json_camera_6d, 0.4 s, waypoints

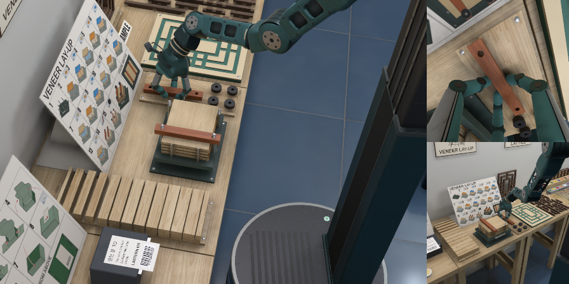R -119 -145 2059, -7 66 75, 92 -25 30, 29, tips 0 -21 152, 23 13 153, -19 11 152. Base. Camera 1487, 7 -66 -75
{"arm": {"position": [-0.119, -0.145, 2.059], "rotation": [-0.388, -0.712, 0.585, 0.919, -0.250, 0.305], "gripper": 0.029, "thumb": [0.000, -0.021, 0.152], "index": [0.023, 0.013, 0.153], "middle": [-0.019, 0.011, 0.152]}, "base": [0.000, 0.000, 0.000]}

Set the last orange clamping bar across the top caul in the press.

{"arm": {"position": [-0.117, -0.154, 2.046], "rotation": [-0.388, -0.712, 0.585, 0.919, -0.250, 0.305], "gripper": 0.010, "thumb": [0.000, -0.012, 0.147], "index": [0.004, 0.003, 0.145], "middle": [-0.005, 0.003, 0.145]}, "base": [0.000, 0.000, 0.000]}
